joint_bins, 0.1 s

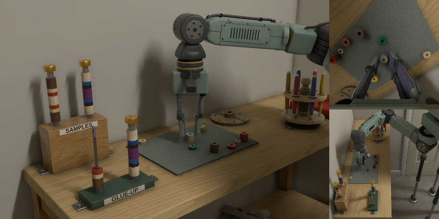R joints 71 101 -78 110 105 -97 106, 665 -111 44, 0 0 -100, 91 42 0, 26. Torso joints 602. Camera 314 702 374, 44 -85 -30, -89 -45 -2

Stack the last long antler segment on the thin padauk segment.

128 128 128 128 128 128 128 54 128
